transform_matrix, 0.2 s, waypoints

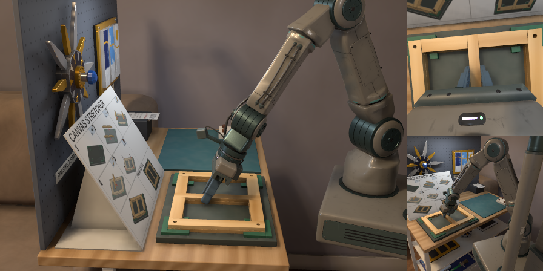R 441 313 834, 41 15 -90, 33 -94 0, 25. Camera 60 1344 1386, 33 -88 -33, -93 -36 2
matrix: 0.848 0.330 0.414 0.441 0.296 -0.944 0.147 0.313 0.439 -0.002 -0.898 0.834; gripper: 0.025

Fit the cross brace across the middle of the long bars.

matrix: 0.849 0.330 0.412 0.441 0.297 -0.944 0.145 0.313 0.437 -0.001 -0.900 0.833; gripper: 0.040
